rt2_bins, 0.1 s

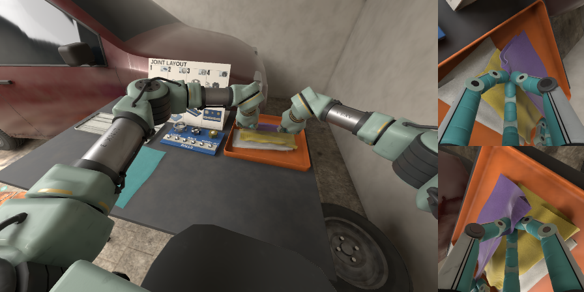R 743 -79 63, 59 4 -81, -81 -4 -59, 4, tips 0 -8 147, 9 6 147, -8 7 147. L 719 91 70, 59 3 -81, 81 4 59, 4, tips 0 8 146, 9 -6 147, -9 -7 147. Base. Head 18 42. Camera 107 26 483, 70 23 -67, 31 -95 0

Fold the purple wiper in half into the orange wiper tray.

0 127 128 127 127 130 128 255 128 128 128 128 128 128 128 128 128 127 128 127 127 130 128 255 128 128 128 128 128 128 128 128 128 128 128 128 128 128
